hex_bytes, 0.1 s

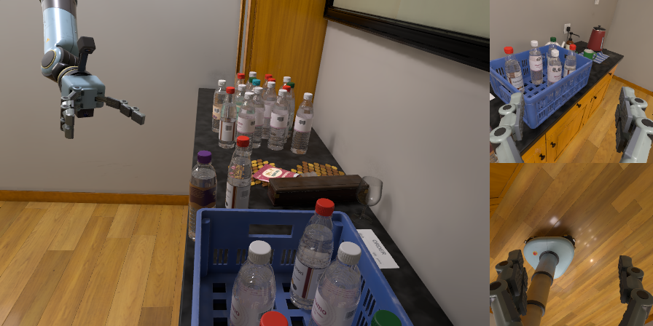R -497 283 2, 0 100 0, -64 0 -77, 104. L -218 242 597, 64 22 -73, -74 -8 -67, 104. Camera 1382, 4 44 89, 100 -9 0

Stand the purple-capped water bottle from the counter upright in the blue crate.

8008008008008008000008207AC85A89477F7AE000
